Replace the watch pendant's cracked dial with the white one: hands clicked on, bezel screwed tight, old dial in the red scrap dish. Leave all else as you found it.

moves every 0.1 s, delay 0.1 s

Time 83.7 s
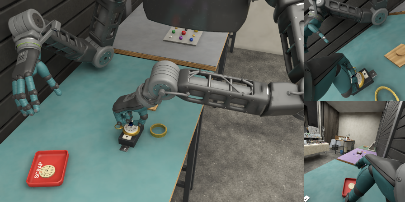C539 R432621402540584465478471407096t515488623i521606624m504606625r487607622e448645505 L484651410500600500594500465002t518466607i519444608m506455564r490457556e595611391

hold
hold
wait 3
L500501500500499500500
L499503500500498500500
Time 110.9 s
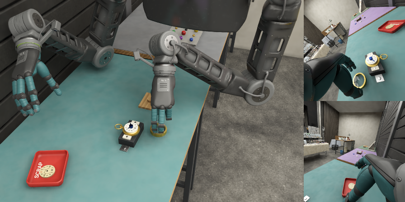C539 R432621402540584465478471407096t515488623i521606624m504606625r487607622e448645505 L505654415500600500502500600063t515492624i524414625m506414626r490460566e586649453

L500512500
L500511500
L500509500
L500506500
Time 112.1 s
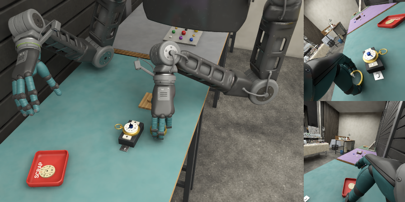C539 R432621402540584465478471407096t515488623i521606624m504606625r487607622e448645505 L505660415500600500502500600043t515481624i524423625m506423625r490460565e588649454

Lt506450478i497526493m499524491r500500497
Lt506449476i497531491m500528489r500500497
Lt506451477i497530491m500527490r500500497
Lt505455481i497526493m500525491r500500497
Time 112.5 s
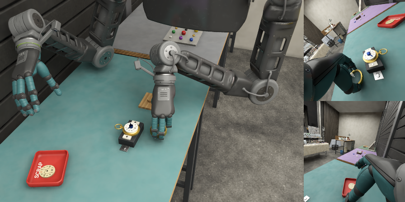C539 R432621402540584465478471407096t515488623i521606624m504606625r487607622e448645505 L505660415500600500502500600042t515480624i525424625m507423625r490460561e588649454

Lt504461486i497522495m499520494r500500497
Lt503469491i497518497m499516496r500499497
Lt502475494i497515498m499513497
Lt502480495i498513498m500511497r500499498
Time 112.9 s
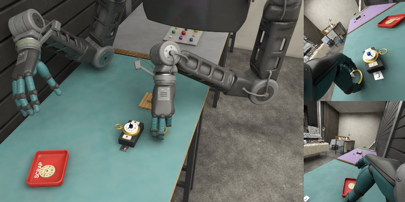C539 R432621402540584465478471407096t515488623i521606624m504606625r487607622e448645505 L505659415500600500502500600043t515481624i524423626m506423625r490459557e588649454

Lt502481496i498512498m500510498r500499499
Lm500511498
Lt502473493i498515497m500514496r499498499
Lt503465489i498519495m500517494
Lt504462487i498521495m500519494
Lt504461486
Li497521495
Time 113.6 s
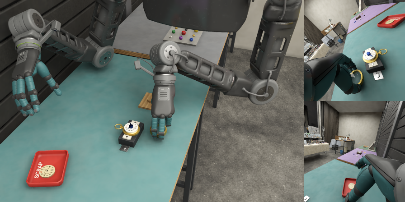C539 R432621402540584465478471407096t515488623i521606624m504606625r487607622e448645505 L505660415500600500502500600042t515482624i524424625m506424625r489456555e588649454

Lt503462487i497520495
Lt503465489i497519496m500517495
Lt503468491i497517497m500515496
Lt503471492i498515497m500514496
Lt502473493i498514497m500513496
Lt502475494m500512497
hold
Lt502473493m500513496
Lt503470492i498516497m500514496
Lt503467490i497517496m500516495
Lt503466490i497518496
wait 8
Lt503467490
hold
hold
hold
hold
L500497500
L500491500
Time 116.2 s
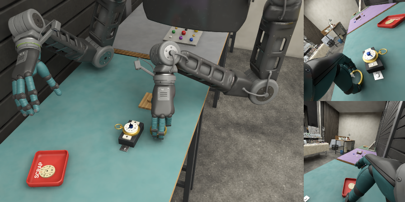C539 R432621402540584465478471407096t515488623i521606624m504606625r487607622e448645505 L505659415500600500502500600043t515482624i524424625m506424625r489456555e588649454

L500482500e492499493
L497475499500501500500
L485470496500506500500
L472470494500512500500e470493480
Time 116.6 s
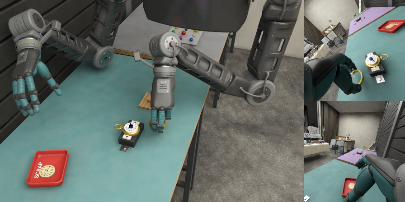C539 R432621402540584465478471407096t515488623i521606624m504606625r487607622e448645505 L503649415500600500506500600043t515482624i524424625m506424625r489456555e582648451

L462480491500517500500e474489465
L459493490500519500500e482487456
L470504492500514500500e491490469
L482509496500508500500
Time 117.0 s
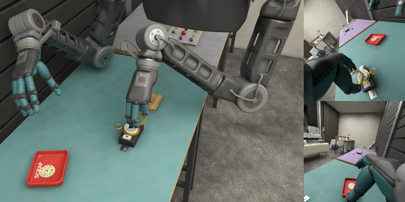C539 R432621402540584464478471407096t515488623i521606624m504606625r487607622e448645505 L487645411500600500530500595043t515482624i524424625m506424625r489456555e573643436

L492508499t502468491i498517497m500515496
hold
hold
hold
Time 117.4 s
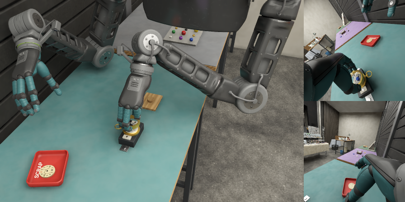C539 R432621402540584465478471407096t515488623i521606624m504606625r487607622e448645505 L485647410500600500533500595043t514482624i524424626m506424625r489456555e573643435

L500500501500501500500t503470491m500515496
hold
L500500500
Lt503471492i498516496m500514496
hold
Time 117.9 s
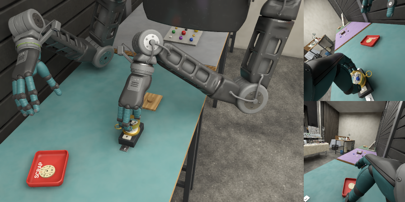C539 R432621402540584465478471407096t515488623i521606624m504606625r487607622e448645505 L485647411500600500533500594043t514482624i524424626m506424625r489456555e573643435

hold
Li498516497
Lt503469492i498517497m500515496
L500501499
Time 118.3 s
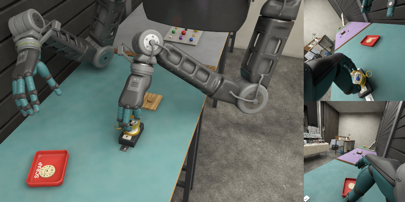C539 R432621402540584465478471407096t515488623i521606624m504606625r487607622e448645505 L485647411500600500533500594043t514482624i524424625m506424625r489456555e573643435

L500503498
L500504498
L500504499t503470492i498516497m500514496
L500505500
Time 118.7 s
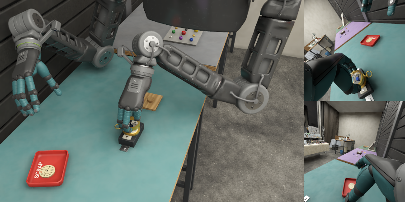C539 R432621402540584465478471407096t515488623i521606624m504606625r487607622e448645505 L485648410500600500533500594043t514482624i524424626m506424625r489456555e574643435

L500506500
L500507500t503471492m500513496
L500508500
L500507500
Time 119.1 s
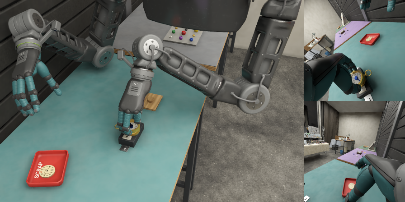C539 R432621402540584465478471407096t515488623i521606624m504606625r487607622e448645505 L485651410500600500533500594043t514482624i524424626m506424625r489456555e575644436

hold
L500503500
hold
Lt503470492
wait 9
L500502500500516500500
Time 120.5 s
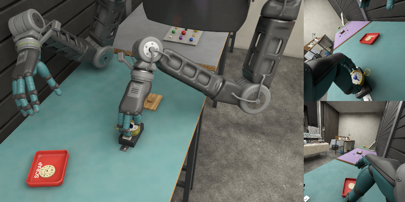C539 R432621402540584465478471407096t515488623i521606624m504606625r487607622e448645505 L485652410500600500533500594043t515482624i524424626m506424625r489456555e575644436

L500502500501534500500
L500502499501547500500e534493471
L500502500500553500500
L500502500500556500500
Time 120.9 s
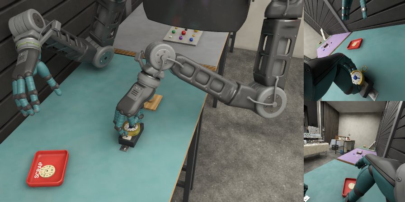C539 R432621402540584464478471407096t515488623i521606624m504606625r487607622e448645505 L485651410500600499583500556043t515482624i524425626m506424625r489456555e588641425

L500502500501557500500t503469491i497516496m501513497
L500502501501557500500
L500502501501557500500
L500503501501558500500t501465489i499518496m500514496e484478472
